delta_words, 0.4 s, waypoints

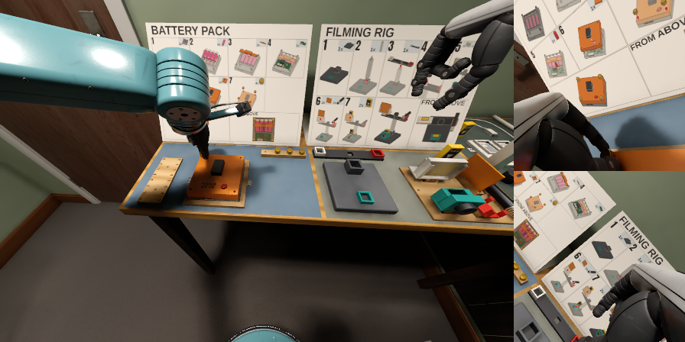R 280 125 276, 0 100 0, -15 0 99, 16, tips 15 25 125, 15 69 126, 6 43 74. L -137 291 321, 0 100 0, 53 0 -85, 3, tips 17 -34 124, 16 -59 125, 7 -44 67. Base. Head -9 49. Camera 342, 0 75 66, 100 0 0

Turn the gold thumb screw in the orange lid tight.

R right 0 tipaway 0 open 1t500499500i500500500m500500500 L right 1 down 1 away 1 cw 52 close 3t500486496i502513495m500500497 B500500500 E500500
